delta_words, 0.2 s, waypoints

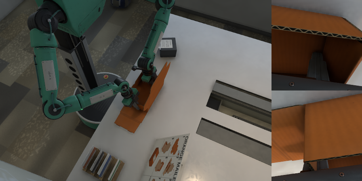R -23 1200 584, 43 87 -24, 48 0 88, 2. L 71 1202 761, 23 97 -2, 49 -9 87, 0. Base. Camera 1218, -3 86 51, 100 3 0

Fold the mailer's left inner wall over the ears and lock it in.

R right 1 down 12 tipaway 0 close 2 L right 2 near 1 cw 1 tipright 7 open 1 B500500499
